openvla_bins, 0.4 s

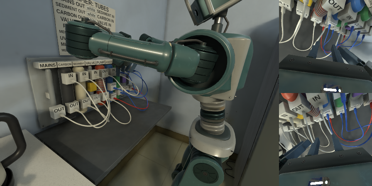R -67 -148 845, -50 80 34, 52 -3 85, 40. L -114 -125 777, -19 60 77, 48 -63 61, 40. Base. Camera 427, 4 -95 -30

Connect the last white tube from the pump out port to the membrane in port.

189 123 105 128 128 128 94 174 129 83 128 128 128 94 128 128 128
